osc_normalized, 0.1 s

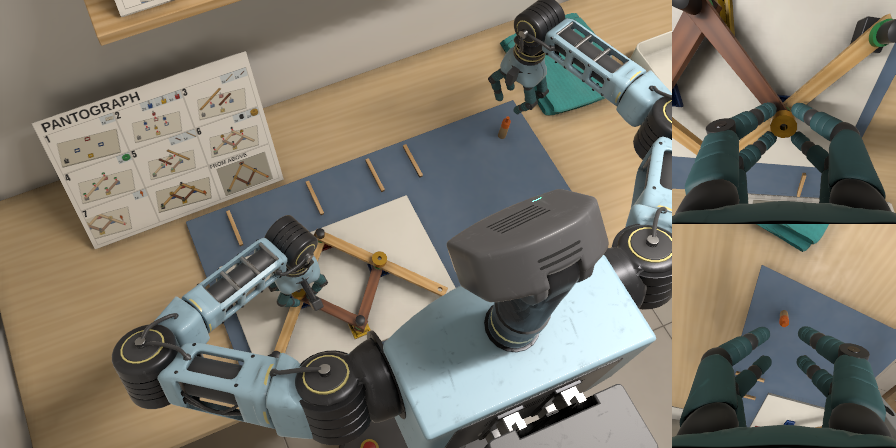R 559 -363 978, -1 0 -100, -91 -41 1, 28, tips 19 -22 131, 19 23 131, -19 23 131, -19 -23 131. L 368 190 900, 0 0 -100, -11 99 0, 15, tips 19 15 131, 19 -16 131, -19 -16 131, -19 16 131. Base. Camera -139 309 2242, 41 -16 -90, -39 -92 -1

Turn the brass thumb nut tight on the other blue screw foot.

[0.000, 0.000, 0.000, 0.000, 0.000, 0.000, 0.49, 0.000, 0.000, 0.000, 0.000, 0.000, 0.000, 0.000, 0.000, 0.000, 0.000, 0.000, 0.000, 0.000, 0.003, 0.001, 0.000, 0.001, -0.075, 0.87, 0.000, -0.012, 0.000, 0.000, 0.010, 0.000, 0.000, 0.009, 0.000, 0.000, -0.008, 0.000, 0.000, 0.000, 0.000]
